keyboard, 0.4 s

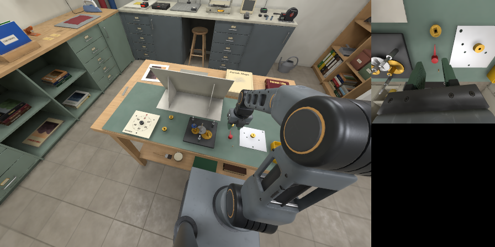R 250 534 351, 0 100 0, 100 0 -7, 38. Camera 630, 0 83 56, 100 0 0

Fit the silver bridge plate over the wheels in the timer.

> d84 f27 s12 e7
